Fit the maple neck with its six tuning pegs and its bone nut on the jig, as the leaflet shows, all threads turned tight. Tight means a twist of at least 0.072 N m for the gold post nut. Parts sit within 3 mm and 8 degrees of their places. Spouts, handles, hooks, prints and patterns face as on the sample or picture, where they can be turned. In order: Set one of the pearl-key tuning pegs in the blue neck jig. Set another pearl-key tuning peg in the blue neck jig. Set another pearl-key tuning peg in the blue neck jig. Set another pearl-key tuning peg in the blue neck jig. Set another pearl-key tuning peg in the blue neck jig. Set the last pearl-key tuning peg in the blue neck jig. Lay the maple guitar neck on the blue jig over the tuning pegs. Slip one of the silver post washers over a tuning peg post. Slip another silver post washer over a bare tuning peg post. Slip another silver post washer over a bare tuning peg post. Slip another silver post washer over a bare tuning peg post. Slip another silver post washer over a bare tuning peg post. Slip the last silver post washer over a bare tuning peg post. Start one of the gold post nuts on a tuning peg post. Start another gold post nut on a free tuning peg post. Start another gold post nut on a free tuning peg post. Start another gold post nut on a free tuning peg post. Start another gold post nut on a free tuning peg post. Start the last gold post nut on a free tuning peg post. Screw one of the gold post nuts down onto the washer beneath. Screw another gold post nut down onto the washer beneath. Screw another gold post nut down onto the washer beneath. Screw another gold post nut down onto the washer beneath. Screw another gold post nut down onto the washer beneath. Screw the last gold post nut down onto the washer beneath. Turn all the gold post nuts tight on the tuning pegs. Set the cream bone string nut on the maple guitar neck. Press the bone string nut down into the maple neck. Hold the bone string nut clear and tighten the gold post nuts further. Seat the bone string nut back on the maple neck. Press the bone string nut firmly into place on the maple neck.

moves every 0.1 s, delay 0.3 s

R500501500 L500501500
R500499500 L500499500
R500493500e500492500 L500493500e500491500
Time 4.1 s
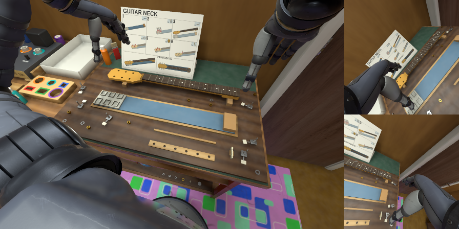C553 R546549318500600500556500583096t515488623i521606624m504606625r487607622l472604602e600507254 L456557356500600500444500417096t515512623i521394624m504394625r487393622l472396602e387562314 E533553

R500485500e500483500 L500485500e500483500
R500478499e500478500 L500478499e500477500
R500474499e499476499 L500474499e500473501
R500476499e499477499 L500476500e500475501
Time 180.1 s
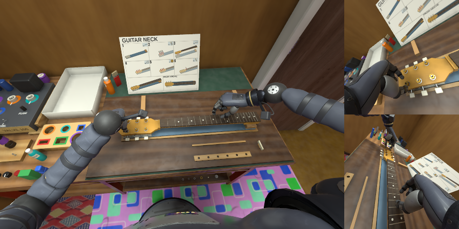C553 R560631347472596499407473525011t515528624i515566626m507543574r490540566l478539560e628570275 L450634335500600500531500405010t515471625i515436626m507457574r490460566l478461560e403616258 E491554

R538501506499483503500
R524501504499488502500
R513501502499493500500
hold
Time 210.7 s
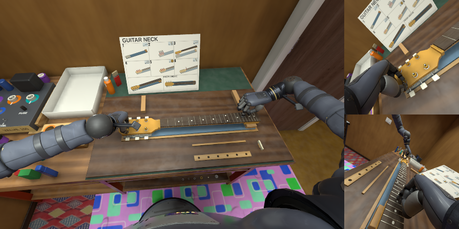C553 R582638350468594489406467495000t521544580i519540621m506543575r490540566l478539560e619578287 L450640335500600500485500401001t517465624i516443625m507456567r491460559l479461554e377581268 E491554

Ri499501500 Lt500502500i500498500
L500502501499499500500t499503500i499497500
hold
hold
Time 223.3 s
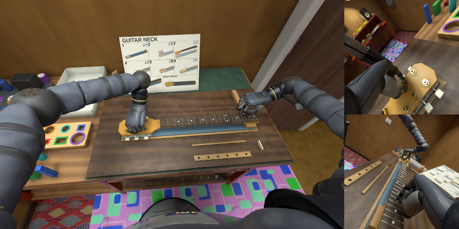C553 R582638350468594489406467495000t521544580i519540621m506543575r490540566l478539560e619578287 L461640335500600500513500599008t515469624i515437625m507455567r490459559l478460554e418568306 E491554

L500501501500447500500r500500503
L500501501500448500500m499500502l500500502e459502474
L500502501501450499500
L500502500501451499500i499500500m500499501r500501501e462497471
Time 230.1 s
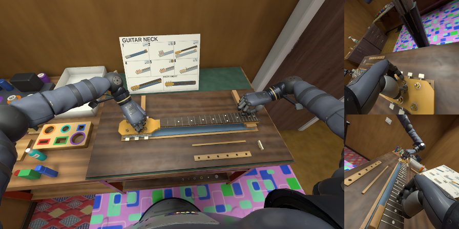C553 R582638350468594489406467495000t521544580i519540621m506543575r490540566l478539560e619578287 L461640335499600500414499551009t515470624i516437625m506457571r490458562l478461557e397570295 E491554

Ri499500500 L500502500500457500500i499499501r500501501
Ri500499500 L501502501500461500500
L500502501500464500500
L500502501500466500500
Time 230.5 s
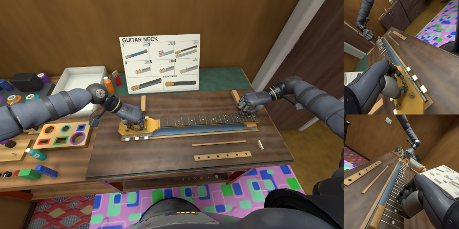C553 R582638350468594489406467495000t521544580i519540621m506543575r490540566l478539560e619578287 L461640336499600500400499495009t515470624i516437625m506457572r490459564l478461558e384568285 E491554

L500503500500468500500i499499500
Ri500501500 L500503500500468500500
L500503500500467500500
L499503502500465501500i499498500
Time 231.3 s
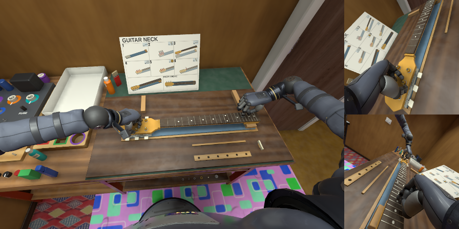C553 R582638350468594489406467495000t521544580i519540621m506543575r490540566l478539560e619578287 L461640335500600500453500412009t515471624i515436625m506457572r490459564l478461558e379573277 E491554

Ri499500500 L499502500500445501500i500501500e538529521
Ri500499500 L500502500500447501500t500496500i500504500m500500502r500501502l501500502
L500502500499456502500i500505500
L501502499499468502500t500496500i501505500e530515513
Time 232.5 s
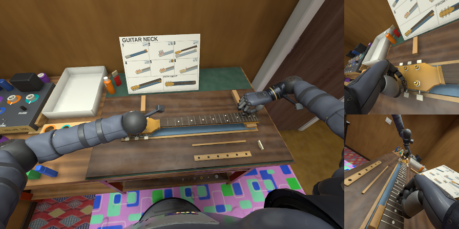C553 R582638350468594489406467495000t521544580i519540621m506543575r490540566l478539560e619578287 L460640336500600500543500410001t516465624i516443625m506456571r490460563l479461557e395588285 E491554

L501503500499552500500
L501503500500549500500t500489496m500500497r500499497l500500498
L501503500500544499500e489470501
L501503500499538499500m500500497l500499498e496466510
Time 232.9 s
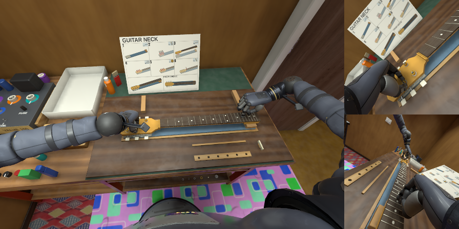C553 R582638350468594489406467495000t521544580i519540621m506543575r490540566l478539560e619578287 L461640336499600500467499405001t516465624i516443625m506456568r490460559l479460554e381576278 E491554

L500503500499534499500
L500503501499531500500m500499498r499499499l500499499
Ri499500500 L500503501499530500500
L500503500499531500500e508499510
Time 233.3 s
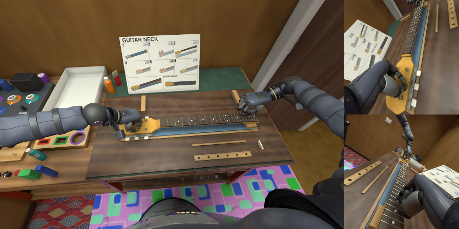C553 R582638350468594489406467495000t521544580i519540621m506543575r490540566l478539560e619578287 L461640335500600500420500439001t516465624i516443625m506456565r491459557l479459552e379564280 E491554

Ri500499500 L500502500500532500500m500500499r500498499l500499499
L501502500500535500500
L501502500499540500500
L501502500499544500500e525509522
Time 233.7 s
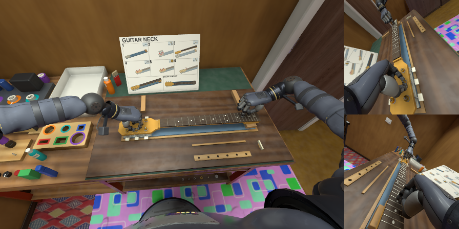C553 R582638350468594489406467495000t521544580i519540621m506543575r490540566l478539560e619578287 L460640336500600501402500480001t516465624i516443625m506455563r490458556l478459551e382562285 E491554

L501502500499547500500
L501502500500549501500
Ri500501500 L501502500500551501500e540501528
L501502500500553501500
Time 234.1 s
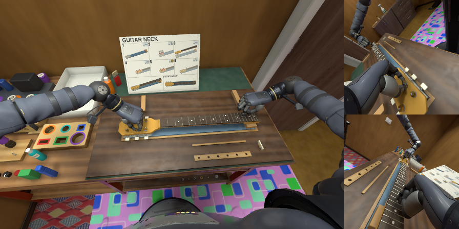C553 R582638350468594489406467495000t521544580i519540621m506543575r490540566l478539560e619578287 L461640335501600500413500549001t516465624i516443625m506455563r490457556l478458551e392567292 E491554

Ri499501500 L500502501500554501500e543495525
L500502500500555501500t499489496
L500502501500555501500
L500502501500551501500e529492512
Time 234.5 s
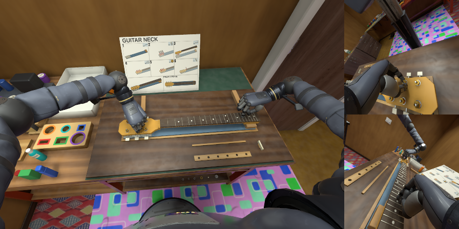C553 R582638350468594489406467495000t521544580i519540621m506543575r490540566l478539560e619578286 L461640335501600500463500593002t516465624i516443625m506455563r490457556l478458551e409567303 E491554

L500502501500540501500
Ri500499500 L500502501501527501500t499493498i501506498
L500501501501513501500t500499500i500501500
Lt500501500i500499500
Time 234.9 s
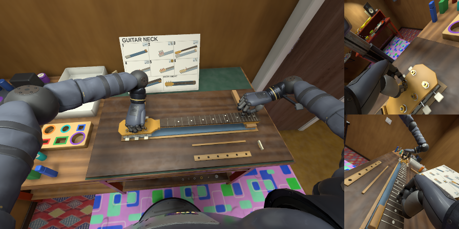C553 R582638350468594489406467495000t521544580i519541621m506543575r490540566l478539560e619578287 L461640335500600499538500593001t516465623i516443625m506455563r490457556l478458551e421564308 E491554

L501502501500500500500t500502500i500498500
Lt500503500i500497500
hold
Lt500501500
Ri500501500 L500501500500496500500i499498500
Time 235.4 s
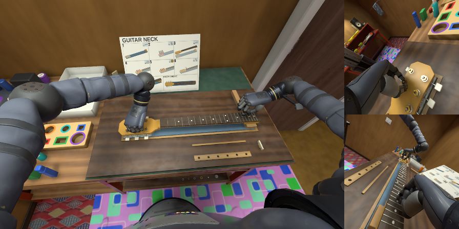C553 R582638350468594489406467495000t521544580i519540621m506543575r490540566l478539560e619578287 L461640335500600500544500590006t516468624i516440625m506455563r490457556l478458551e422564308 E491554

L500501500500485500500
L500501501500472500500i499498500m500500501r500501501l500500501e489503496
L500502501500459500500t500501500i500498500m500501505r500502504l500502504
L500501501500450500500t499501500m500501504r500501503l500501503
Ri500499500 L500502501500447500500i500499500m500501507r500501506l500501504e465506483
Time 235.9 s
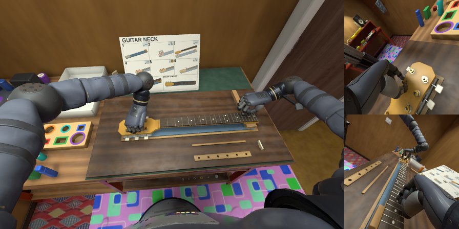C553 R582638350468594489406467495000t521544580i519541621m506543575r490540566l478539560e619578287 L461640335500600500523500597007t516469624i515438625m506455563r490457556l478458551e420565307 E491554

L500502501500447500500r500501505l500500503
L500501501500447500500m500500505r500501505l501500502e458501476
L500501500501448499500t500501500r500500502l501500502
L500502501501450499500m500500502r500500501e460496473
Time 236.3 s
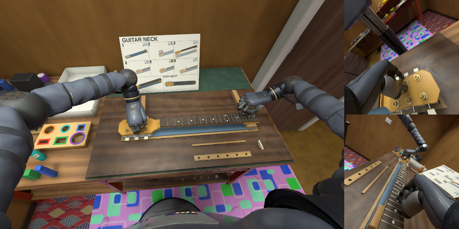C553 R582638350468594489406467495000t521544580i519540621m506543575r490540566l478539560e619578286 L461640335499600500459500591008t515470624i515436625m507457569r490459561l478460555e407568301 E491554

L500502500500452499500t500501501r500500501
L500502501500455500500i499499501l500501501
Ri499501500 L500502500500458500500
L500502500500462500500e482485485
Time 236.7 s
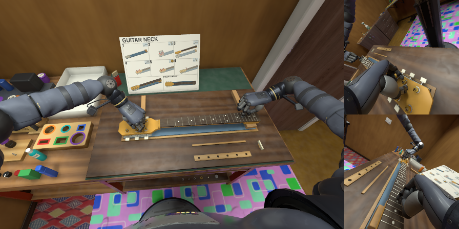C553 R582638350468594489406467495000t521544580i519540621m506543575r490540566l478539560e619578287 L461640336500600500407500538009t515470624i516437625m507457573r490460565l478460558e390567291 E491554

L500502501500465500500
L500503502501468500500l501500501
L500503500500470500500i500498500e493495493
L500503499499470500500e492514487
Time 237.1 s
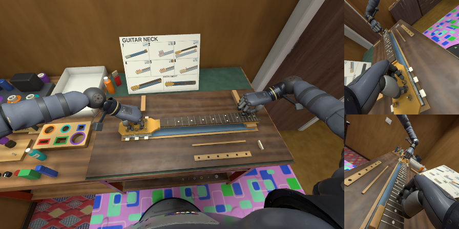C553 R582638350468594489406467495000t521544580i519540621m506543575r490540566l478539560e619578287 L461640336500600500402500479009t515471625i515437626m507457573r490460565l478461558e382561285 E491554

L500503500500468500500e493533481
Ri500499500 L500503501500464501500i499498500e498538483
L499502502500458501500
L499502503500453501500
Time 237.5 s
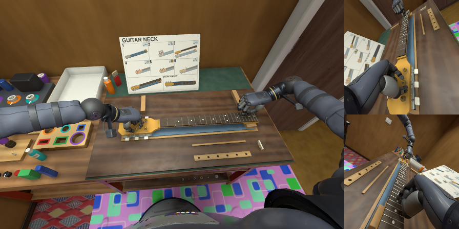C553 R582638350468594489406467495000t521544580i519541621m506543575r490540566l478539560e619578287 L461640335500600499421500438010t515471625i515436625m507457573r490460566l479461559e378566279 E491554

L499502502500450501500
L500502501500448501500e528530515
L500502501500446501500
L500502501500446501500t500496499i500501500m500500501e540523525
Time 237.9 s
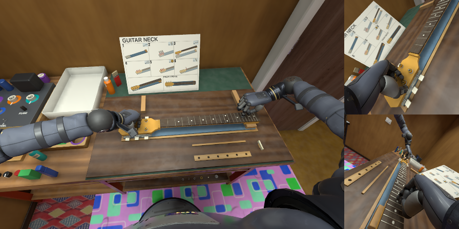C553 R582638350468594489406467495000t521544580i519540621m506543575r490540566l478539560e619578287 L460640335501600499472500404010t515471625i515435625m507457573r490460566l479461559e383580277 E491554

Ri500501500 L500502500500454501500t500494500i501505500
Ri499501500 L500502499499465502500
L500502499499480502500t500497500i501505500
L500503500499494501500t500497499i500503499
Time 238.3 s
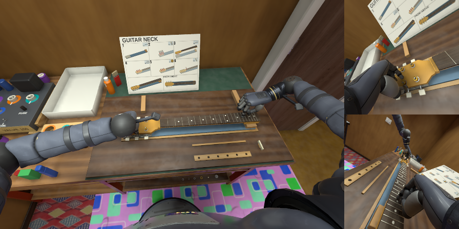C553 R582638350468594489406467495000t521544580i519540621m506543575r490540566l478539560e619578287 L460640336502600501546500411008t515469624i515436625m507457574r490460566l479461559e397590285 E491554

L500503501499509500500t501493497i501506497m500500497r500500498l500500498e492493499
L500503501499522500500t501489496i501510496r500500497
L500502501500537501500m500500497l500500497
Ri500499500 L500502501500550500500t500490497m500500497r500500497e461474482
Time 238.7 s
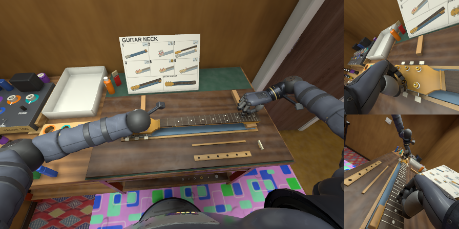C553 R582638350468594489406467495000t521544580i519541621m506543575r490540566l478539560e619578287 L460640335501600500565500424002t515466624i516441625m507457574r490460566l479461559e400591287 E491554

L500502501500555500500m500500497r500500497l501499498
L500502501500556500500m500500497l501499498
L500502501500554500500m500500497r500500497l500499498e474468487
L500503500499551499500e483462498
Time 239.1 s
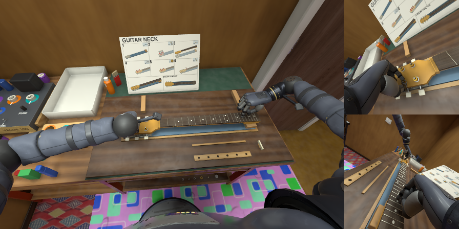C553 R582638350468594489406467495000t521544580i519540621m506543575r490540566l478539560e619578287 L461640336500600500502500400001t516465624i516442624m507456569r490460561l479460556e386582281 E491554

Ri500501500 L500502501499542499500t498489496m500500497r500499497l500500498
L500502501500530499500t497491497r500500498e498473508
Ri499501500 L499502502500517499500t499496499i501503499m500500499r500500499
L499501503t500501500i500499500m500500502r500500502l500500501
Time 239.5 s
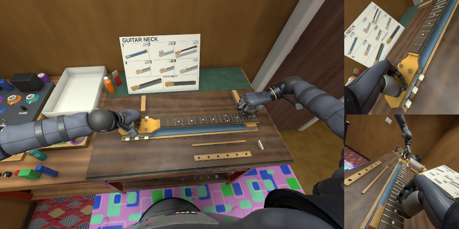C553 R582638350468594489406467495000t521544580i519540621m506543575r490540566l478539560e619578287 L461640335499600499435499424000t518464624i516442624m507456566r490459558l479459553e379568279 E491554

L499501503500501500500t499503500i499497500r500500502
Li499497500
Ri500499500
Lt499500500
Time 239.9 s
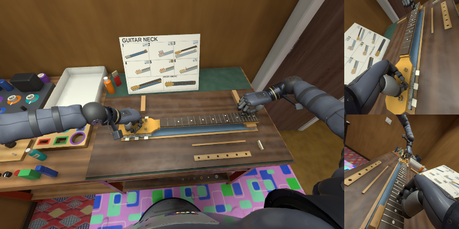C553 R582638350468594489406467495000t521544580i519541621m506543575r490540566l478539560e619578287 L461640335500600500424500435002t519465624i516441624m507456566r490460559l479459553e379564280 E491554

Lt499500500
L501498501500495500500
L501494500500489500500
Ri500501500 L500490500500480500500
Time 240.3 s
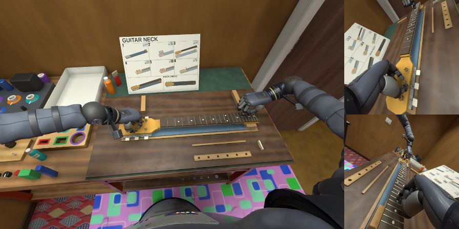C553 R582638350468594489406467495000t521544580i519540621m506543575r490540566l478539560e619578287 L460640336500600500425500434006t518468624i516439624m507456567r490460559l478459554e379564280 E491554

L500489500500471500500t499501500m500500502r500500502l500500502
L504491501500465500500t499502500i500498501m500501503r500500503l501502503
L510495502500463500500t498502500m499501504r500500504e517519513
L516499502500468500500i500498501r499499503l501501503e524518520
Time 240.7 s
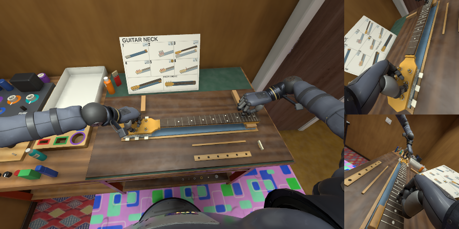C553 R582638350468594489406467495000t521544580i519540621m506543575r490540566l478539560e619578287 L460635335500600500451500413006t517468624i516439624m507456568r490460560l478460555e378568278 E491554

L522501502500475500500t499501500m500500502r500500502l500500503e527517523
L521502502500485501500m500500502r500500502l500500502
Ri500499500 L516501502500494501500r500500502
L509501501m500499502l500500501
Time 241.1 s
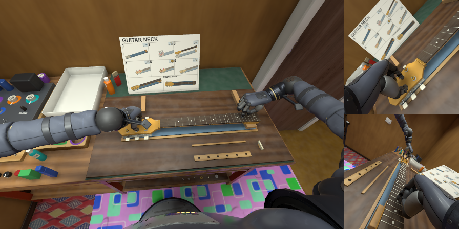C553 R582638350468594489406467495000t521544580i519540621m506543575r490540566l478539560e619578287 L466634336501600500489500401008t515470624i516436626m506457572r490459564l479461558e387575285 E491554

L504502500
Ri500499499
hold
hold
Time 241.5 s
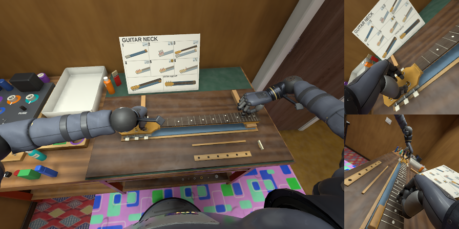C553 R582638350468594489406467495000t521544580i519540621m506543575r490540566l478539560e619578287 L471634336500600500494500400009t515470624i516436626m507457574r490459566l479461560e392577288 E491554

Ri500499500 L500503500500498500500
L500505500500496500500
L501509500500494500500
L501512500500493500500
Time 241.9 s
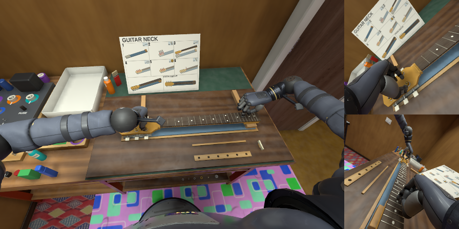C553 R582638350468594489406467495000t521544580i519540621m506543575r490540566l478539560e619578286 L471634336500600500495500400009t515470624i516436626m507457574r490459566l479461560e392578288 E491554

L500513500500495500500
L500510501500498500500t500497501i500505500
hold
Ri499500500 L501503500500501500500t499496500
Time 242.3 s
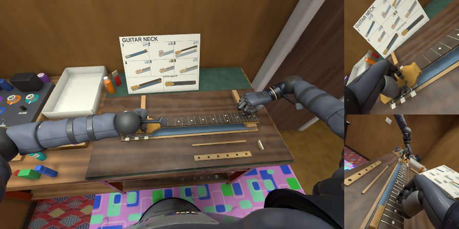C553 R582638350468594489406467495000t521544580i519540621m506543575r490540566l478539560e619578286 L471638336500600500504500400009t515470624i516436626m507457574r490459566l479461560e394581288 E491554

L501502500500502500500t500496499i501504499
Ri499501500 L500502500500504500500t500492498i501508498m500500498r500500498l500500498
L500502501500512500500t501489497i502512496m500500497r500500497l501500497
Ri499501500 L500502501500523500500t501488496i502513495m500500497e486485495
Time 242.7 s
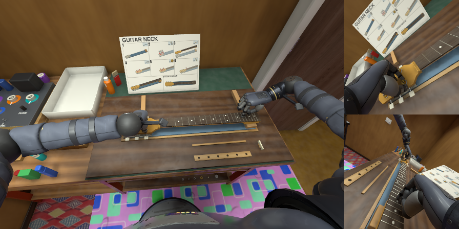C553 R582638350468594489406467495000t521544580i519540621m506543575r490540566l478539560e619578287 L471640336500600500502500400002t515466624i516441626m507457574r490459566l479461560e394581288 E491554

L500502500499536500500t501489496i502511496m500500497r500500497l501499497
L501502500499545500500t500491497i501509497m500500497r500500497
L501502500499547500500m500500497l500500498e487468500
L501502499499544499500t501489497i502511497m500500497r500500497l500500498e495459509
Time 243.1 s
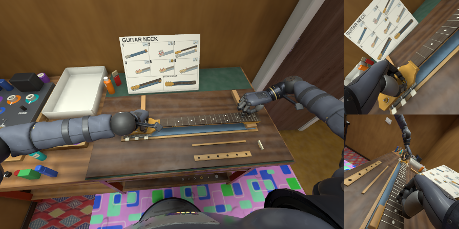C553 R582638350468594489406467495000t521544580i519541621m506543575r490540566l478539560e619578287 L471640336499600500462500407001t515465624i516443625m507456570r490459562l479460556e388576286 E491554

L500502500500537499500m500500497l500500498
Ri499500500 L500502500500530499500t501490497i502511496m500500497r500499497l500499498
Ri500499500 L500502501500527500500t500494498i501507497m500500497l500499498
L500502501500527500500t500496499i501505498m500499498
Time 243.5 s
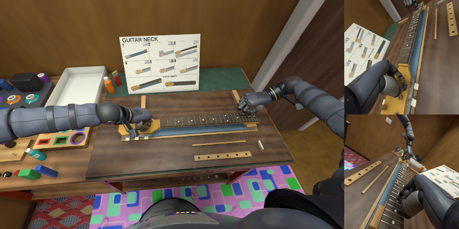C553 R582638350468594489406467495000t521544580i519540621m506543575r490540566l478539560e619578286 L471640336500600500420500440001t515465624i516443626m507456567r490460559l479460554e386561289 E491554

L501502500500528500500i501504499m500499500r499499500l500499500e504520500
L501502500499529500500t499493498i501507498m500500501r499499501l500500501
L500502500499534500500t499491498i501508498r500499500
L501502500500541500500t499493498m500500499l501500500
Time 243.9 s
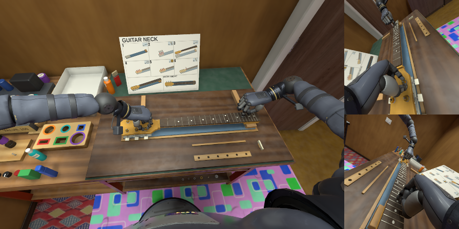C553 R582638350468594489406467495000t521544580i519540621m506543575r490540566l478539560e619578287 L471640336500600500402500481002t516466624i516442625m507455564r490458557l478459552e388560291 E491554

Ri500501500 L501502500500546500500t499494498i501507498
L501502500500549500500t499496498i501505498m499500500
Ri499501500 L501502500500551500500t499497499i500504499m500500502r500500501l500500501e541503525
L501502500500553501500i500503499m500501503r500501502l500501502
